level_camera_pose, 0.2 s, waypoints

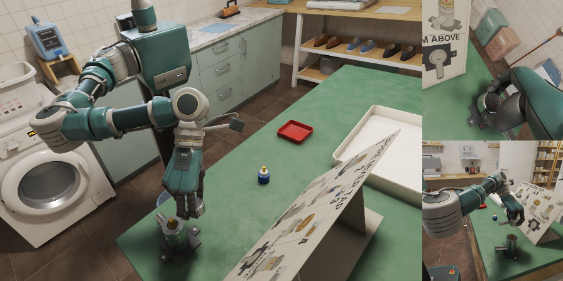R -92 455 351, -1 100 1, -29 0 -96, 33, tips 15 24 124, 24 72 125, 5 73 125, -10 42 56, -22 42 51. Camera 602, -8 62 78, 99 12 0
R477614338499600501471500404033t500500500i500500500m500500500r500500500l500500500

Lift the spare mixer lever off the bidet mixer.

R488619340499600500471500404019t504536485i497479494m500482494r500501499
